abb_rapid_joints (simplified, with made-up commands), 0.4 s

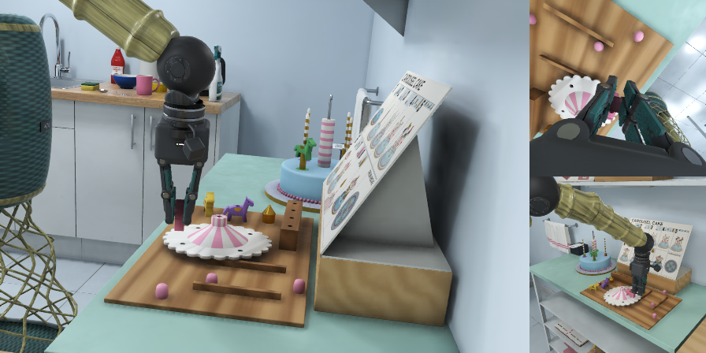R joints 155 39 -6 94 -33 -59 77, 686 -577 961, -3 9 -100, -99 -14 1, 15. Torso joints 532. Base. Camera 851 -1409 1244, -4 97 -25, 100 6 8
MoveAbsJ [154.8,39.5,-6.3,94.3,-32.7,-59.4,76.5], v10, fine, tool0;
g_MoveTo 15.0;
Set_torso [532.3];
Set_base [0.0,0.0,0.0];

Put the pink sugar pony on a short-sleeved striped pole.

MoveAbsJ [148.2,39.7,5.5,88.4,-29.7,-68.7,64.7], v300, fine, tool0;
g_MoveTo 0.0;
Set_torso [533.1];
